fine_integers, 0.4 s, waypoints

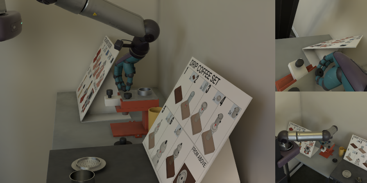R 532 -64 111, 0 -1 -100, -57 82 -1, 19, tips 14 30 123, 23 64 124, 6 64 124, -10 40 63, -21 39 57. Base. Camera 476 -1520 509, 7 96 -28, 100 -7 -1
53157,-6402,11143,9382,-29977,100,1909,1409,2997,12344,2349,6424,12429,580,6388,12365,-963,3998,6296,-2083,3906,5675,0,0,0

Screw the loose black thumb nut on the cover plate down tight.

53035,-6297,11225,-6434,-30729,-23,464,1840,5496,11459,2156,5319,12145,566,5393,12031,-959,3997,5900,-2072,3936,5319,-13,-33,2
